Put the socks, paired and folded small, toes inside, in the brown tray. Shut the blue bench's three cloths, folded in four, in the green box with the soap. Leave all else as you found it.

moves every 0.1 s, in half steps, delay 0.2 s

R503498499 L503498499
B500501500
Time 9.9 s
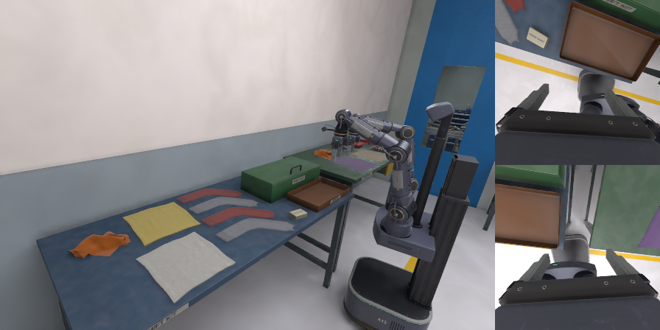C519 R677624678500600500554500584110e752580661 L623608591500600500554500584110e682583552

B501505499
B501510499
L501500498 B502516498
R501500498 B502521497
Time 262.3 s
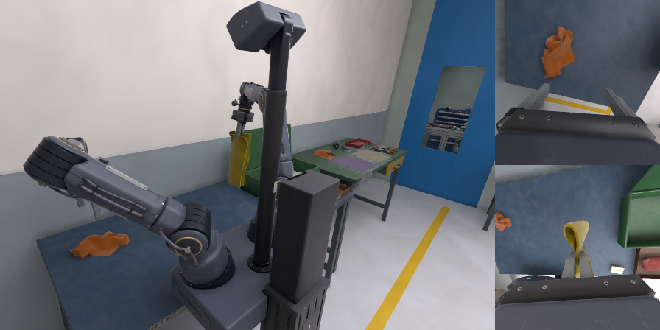C519 R490582579484599496569514571006e522527505 L365627456505600508582500443110e399554384

B509444500
B510439500
R501498498 B510434500
B510432500
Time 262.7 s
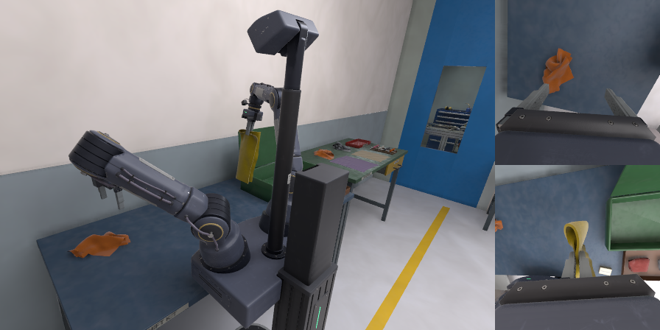C519 R503582596484599496569514571006e533527521 L378627474505600507582501443110e410554400

B511429500
B511431500
B510434500
B510437500
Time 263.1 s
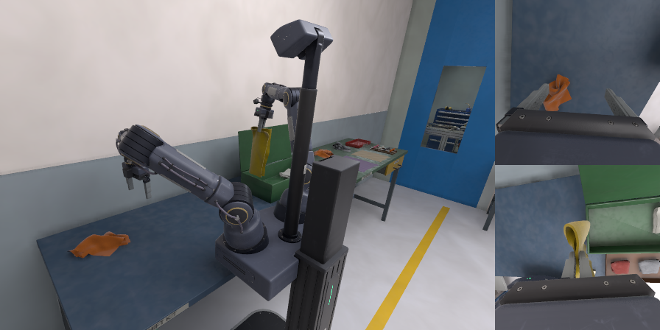C519 R520582620484599496569514571006e550527544 L395627497505600507582500443110e427554422

B509442500
B508451500
B506459500
B505468500
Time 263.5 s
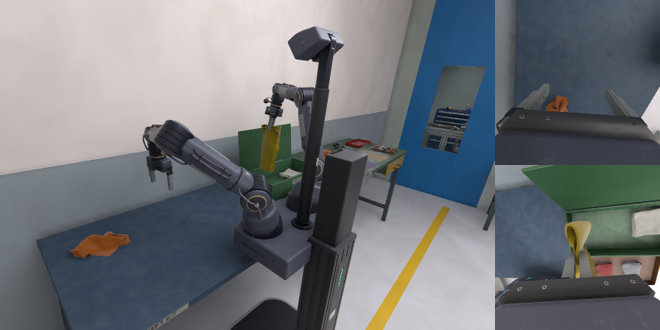C519 R536582641484599496569514571006e566527565 L410627518504600507582500443110e443554444

B503479500
hold
hold
hold
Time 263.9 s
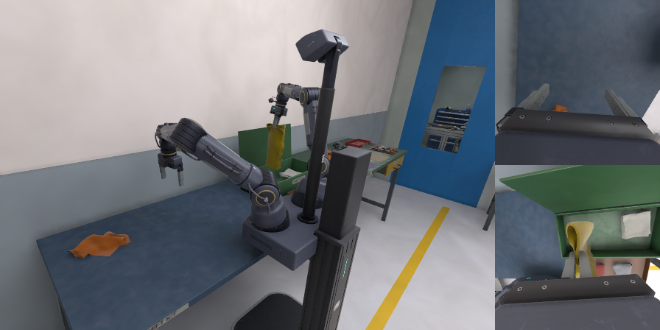C519 R542582650484599496569514571006e574527576 L417627528504600507582501443110e451554455

hold
hold
hold
hold
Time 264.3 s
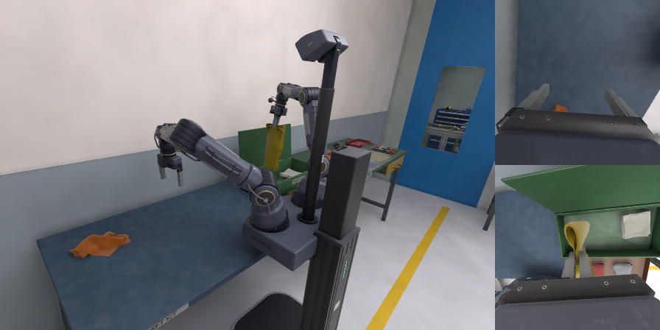C519 R542582649484599496569514571006e574527577 L416627527505600507582500443110e451554455

hold
hold
hold
hold
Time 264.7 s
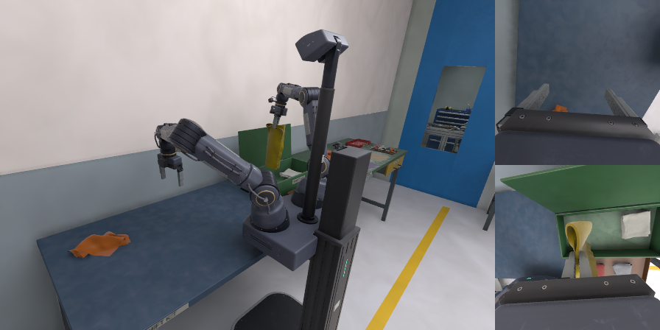C519 R542582649484599496569514571006e574527577 L417627527505600507582500443110e451554455

hold
hold
hold
hold
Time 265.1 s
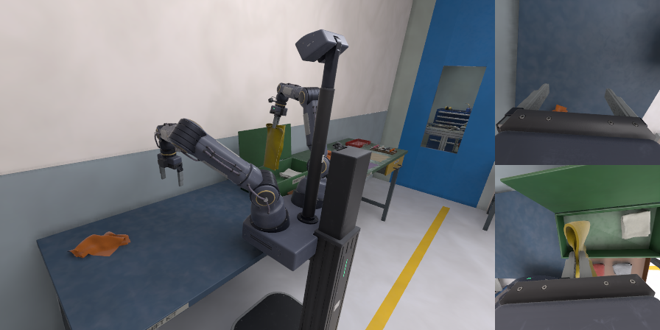C519 R542582649484599496569514571006e574527577 L417627527505600507582500443110e451554455

hold
hold
hold
hold
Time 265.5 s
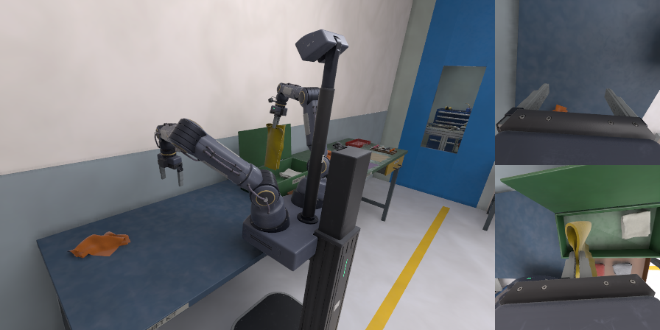C519 R542582649484599496569514571006e574527577 L417627527505600507582500443110e451554455

hold
hold
hold
hold
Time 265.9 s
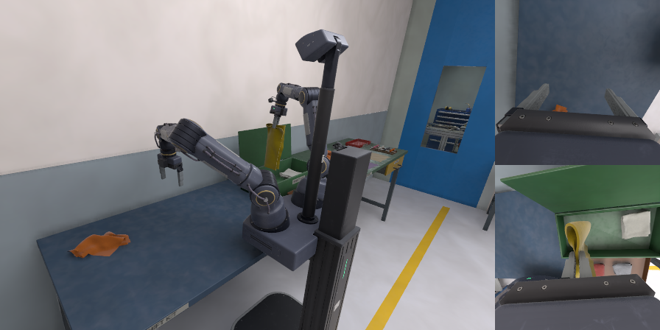C519 R542582649484599496569514571006e574527577 L417627527505600507582500443110e451554455

hold
hold
hold
hold
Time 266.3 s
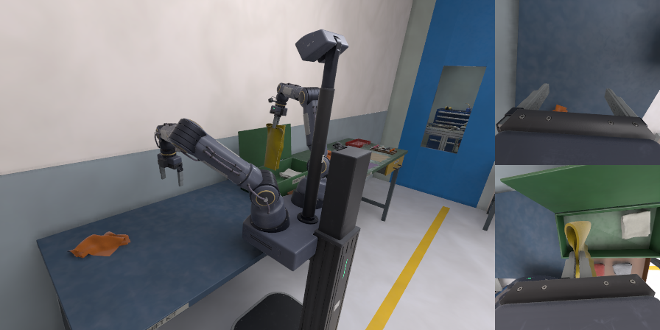C519 R542582649484599496569514571006e574527577 L417627527505600507582500443110e451554455

hold
hold
hold
hold
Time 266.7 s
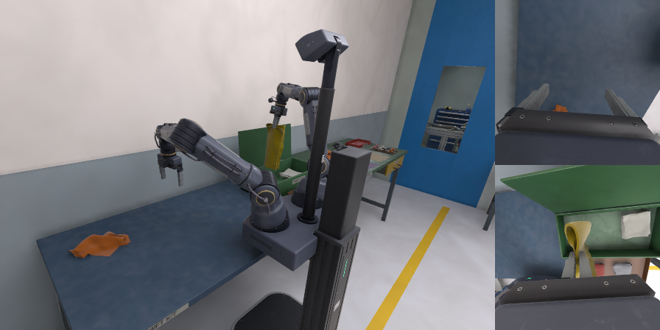C519 R542582649484599496569514571006e574527577 L417627527505600507582500443110e451554455

hold
hold
hold
hold
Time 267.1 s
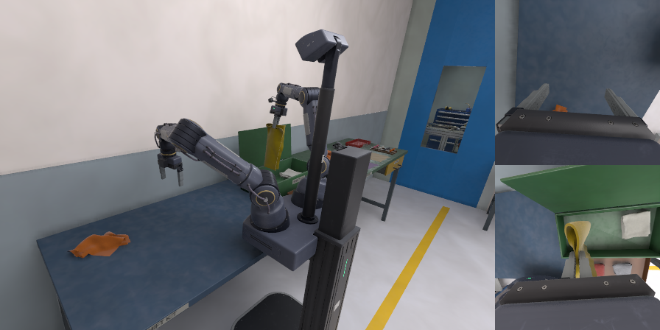C519 R542582649484599496569514571006e574527577 L417627527505600507582500443110e451554455

hold
hold
hold
hold
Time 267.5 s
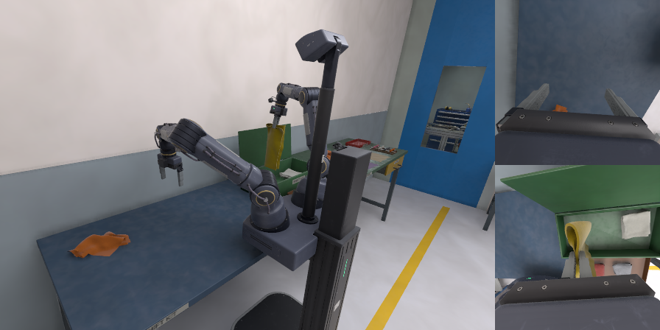C519 R542582649484599496569514571006e574527577 L417627527505600507582500443110e451554455

hold
R508514507
R514530515498500499500
R516544520
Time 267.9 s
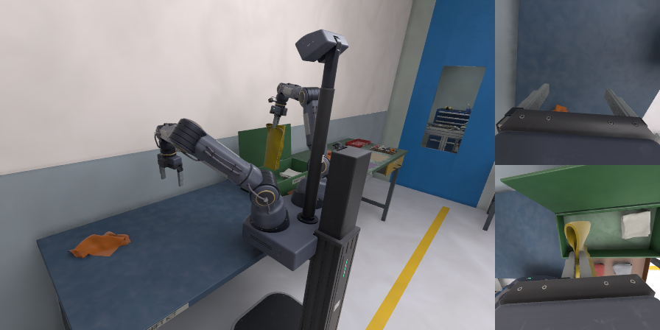C519 R542582649484599496569514571006e574527577 L417627527505600507582500443110e451554455

R515550522499500497500
R514554520499500497500
R512556519497500497500
R509554516
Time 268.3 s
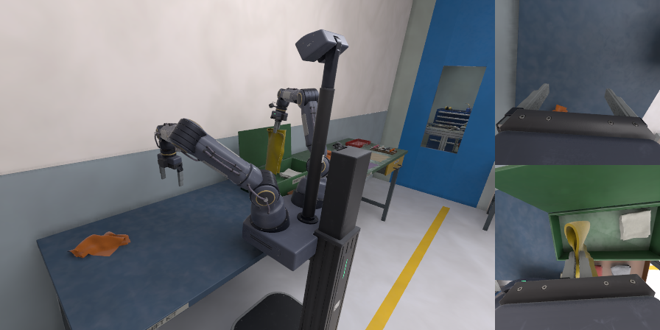C519 R545592654486599495569514571006e572529580 L417627527505600507582500443110e451554455

R505552510497500497500
R499548502497500497500
R496546499497500497500
R491544495496500499500
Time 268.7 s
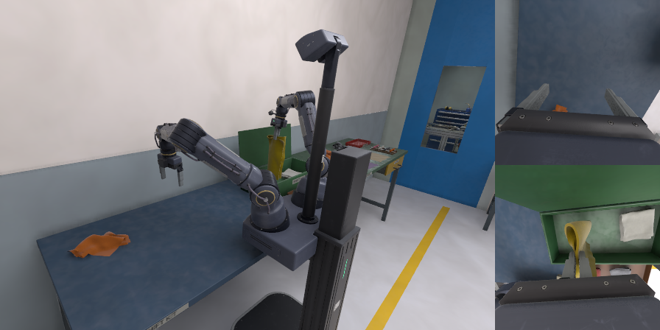C519 R546602657488599493569514571006e569532585 L417627527505600507582500443110e451554455

R489544490496500499500e475512506
R483544483e475508500
R477546475
R469546468
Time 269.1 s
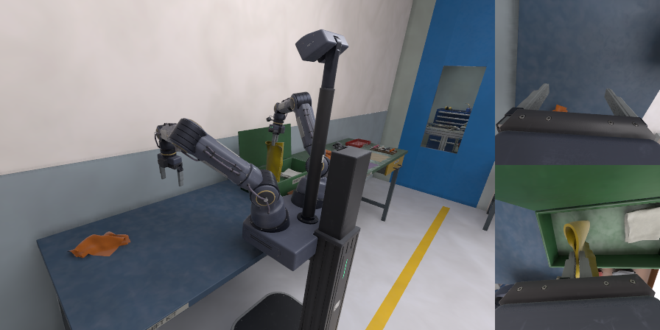C519 R544613656490599490570514570006e565535587 L417627527505600507582500443110e451554455

R465548462500500500500
R463548460
R465546462
R466546465
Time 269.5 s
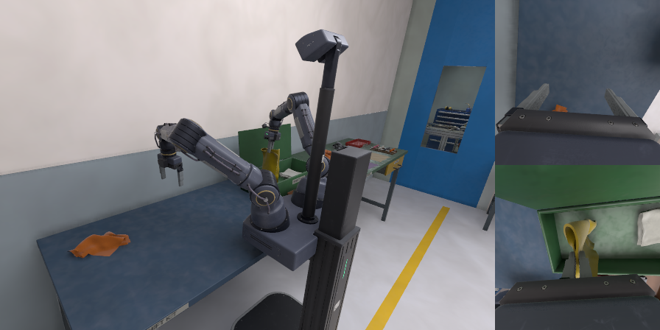C519 R537623649490599490570514570006e561535585 L417627527505600507582500443110e451554455

R468548465
R468550463499500502500
R470550464
R470550466497500503500
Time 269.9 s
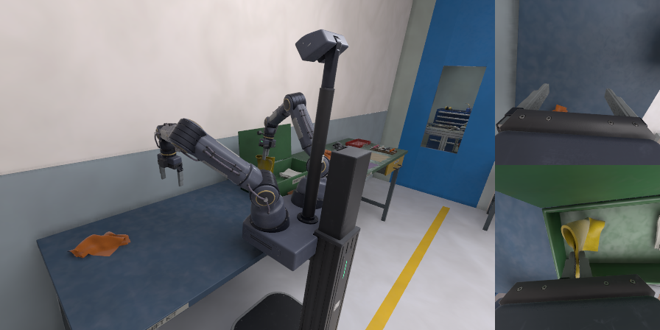C519 R529633642490599490570514570006e557536583 L417627527505600507582500443110e451554455

R471548469
R475546470
R478538473499500502500e473514499
R482530479499500504500
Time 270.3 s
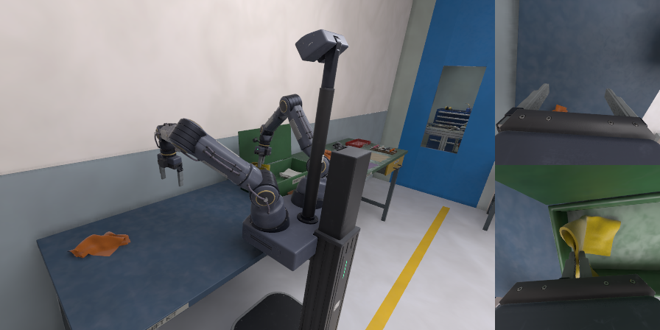C519 R523644636489599489570516570006e553538584 L417627527505600507582500443110e451554455

R486522485
R495512490497500501500
R499504496
hold
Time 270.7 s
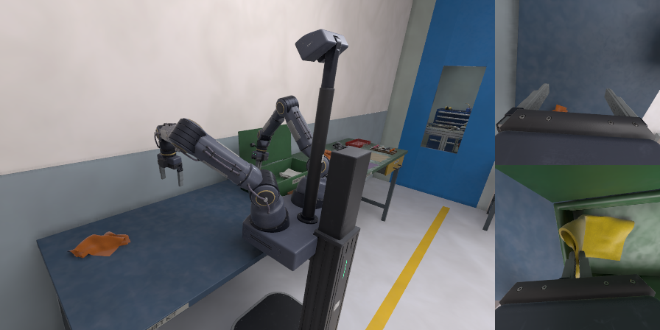C519 R519650632488599488569517570006e549540584 L416627527505600507582500443110e451554455

hold
hold
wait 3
R512496508495504507500
R523496519490506511500
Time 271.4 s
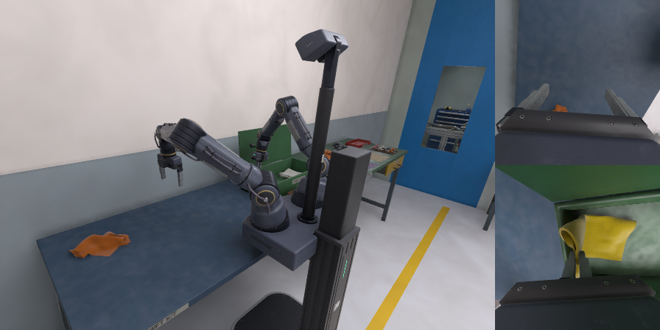C519 R519650631488598488569517570006e548541584 L417627527505600507582500443110e451554455

R533496526487508514500
R533498526487510514500
R527504524487510514500
R526512522487510514500
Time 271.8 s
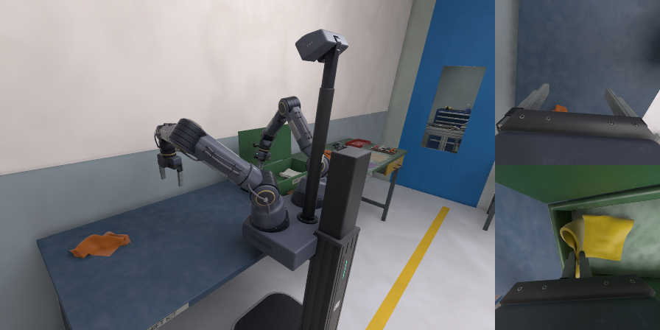C519 R523650635481597483571525566006e553541589 L417627527505600507582500443110e451554455

R525526519488510515500
R523532519488512515500
R520536515489510513500
R520538515492508512500
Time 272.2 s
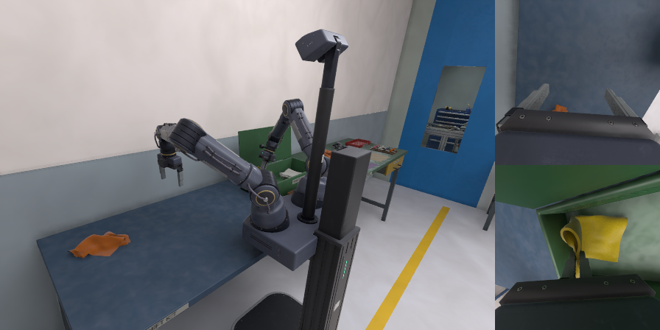C519 R527652639472593477572537559006e559545598 L417627527505600507582500443110e451554455

R520538515492506512500
R522536516492504512500
R524536517492504510500
R523536514494504511500e510542533
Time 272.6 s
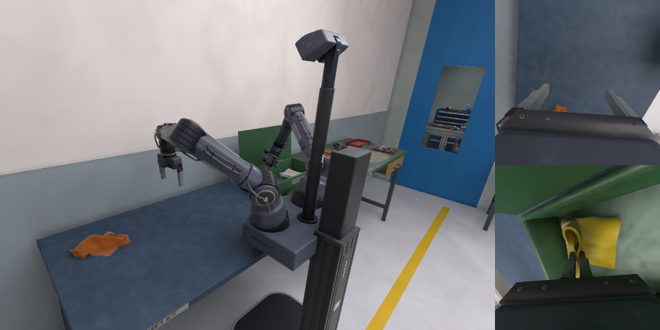C519 R532661643461588472571548551006e562552606 L417627527505600507582500443110e451554455

R523538512494504511500
R521536512495502509500
R521534512495502509500
R518530508495502507500
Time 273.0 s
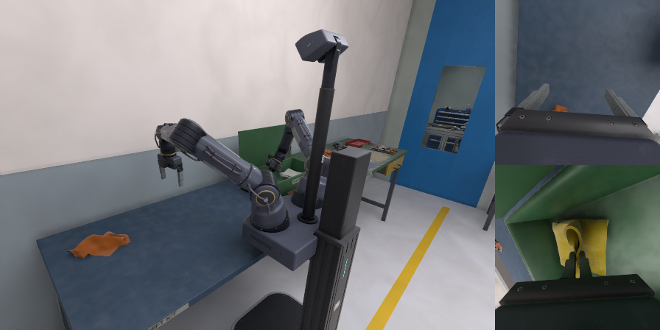C519 R536668646455584469569555547006e565560613 L417627527505600507582500443110e452554455

R517526506496502505500
R511518504498500506500
R508510503499500504500
hold
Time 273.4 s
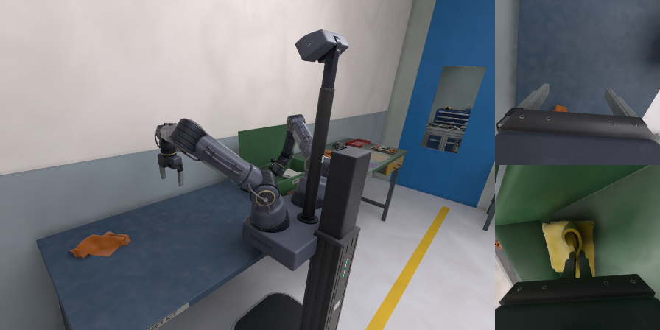C519 R540675648450580467566560544006e569568618 L417627527505600507582500443110e452554455

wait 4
R503500499500500500508
hold
R504500501500500500518
R508498503
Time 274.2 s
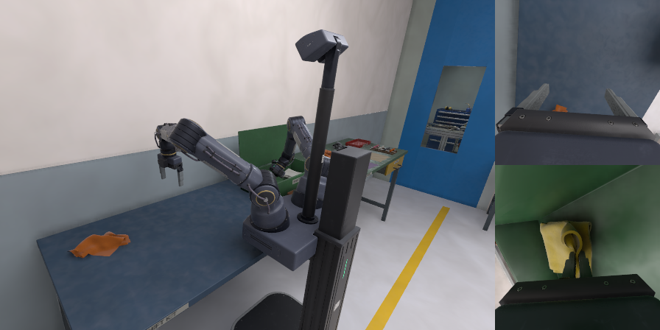C519 R541677649449579466565562544006e569569619 L417627527505600507582500443110e452554455

R509498503
R513496507501500498500
R516496508
R519496511503500497500
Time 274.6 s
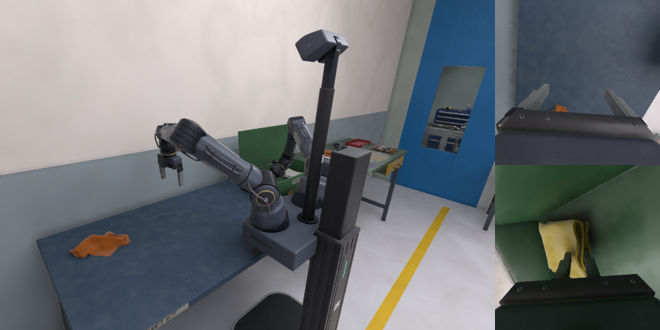C519 R542677650449579466566562544024e570570620 L417627527505600507582500443110e452554455

R524498515505500493500
R526496516505500491500
R524496515508500490500
R523496514508500490500
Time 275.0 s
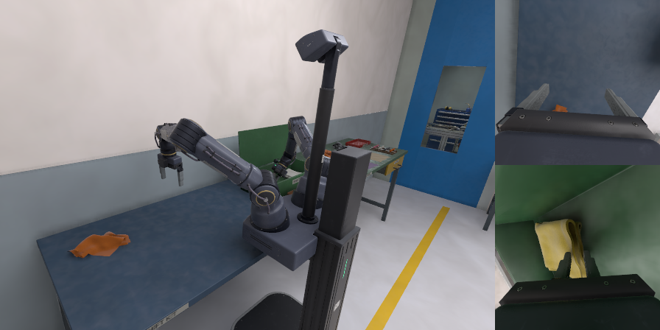C519 R546676652451581468567559545024e571569620 L417627527505600507582500443110e452554455

R519494513508500488506
R516486510509500486500
R514474507513500481511
R511458504514500479500
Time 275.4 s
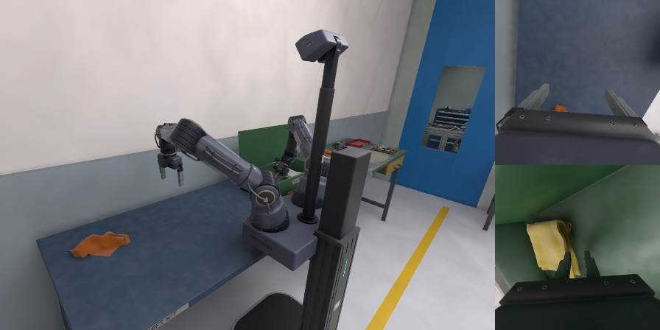C519 R550676655456585471571552547024e570568619 L417627527505600507582500443110e452554455

R509444505517500476509e465446456
R508438503517500476500e464446451
R504440499514500479506e470452451
R504442495513500481500e477458452
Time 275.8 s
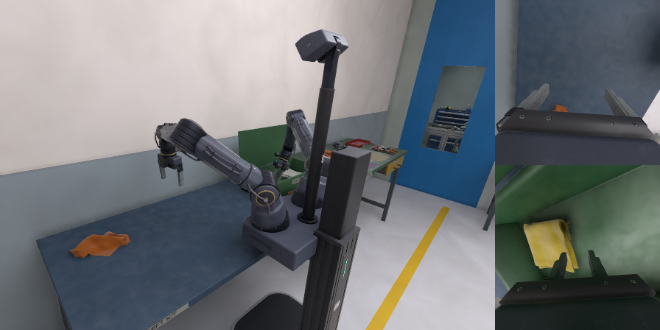C519 R552668657470594481578535552040e565558612 L417627527505600507582500443110e451554455

R499442491510500482506e479458450
R495440483510500484500e480458448
R491440478509500486506e479458444
R490442473509500486500
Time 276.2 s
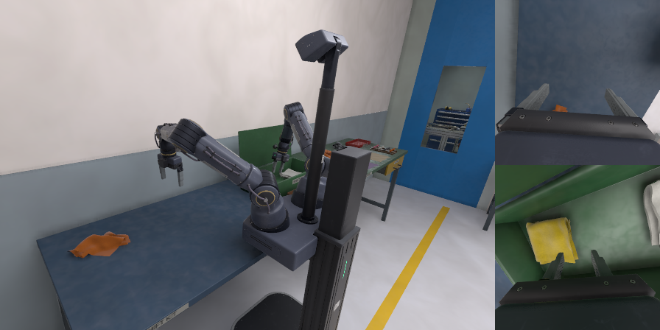C519 R553656656484598490582519554052e560548602 L417627527505600507582500443110e451554455

R487442470509500486506
R487446470507500487500
R488452473505500491506
R489460477505500493500
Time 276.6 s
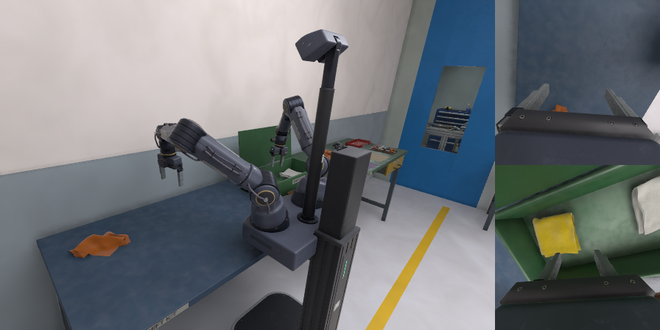C519 R550644651494600497583507555064e557540589 L417627527505600507582500443110e451554455

R492468480504502495500
R496484488
R499494496
hold
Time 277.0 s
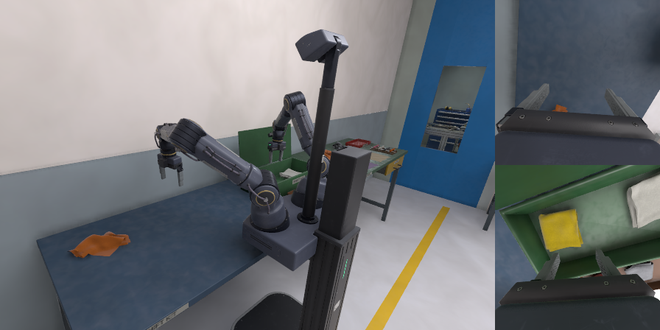C519 R548635646499600500584500555070e556534580 L417627527505600507582500443110e451554455

hold
B500502500
B500509500
B500519500
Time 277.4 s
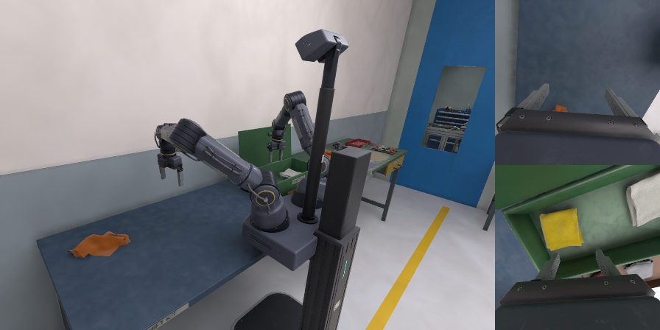C519 R547635646500600500584500554070e556534580 L417627527505600507582500443110e451554455

B501530500
B501540500
B501548500
B501555500
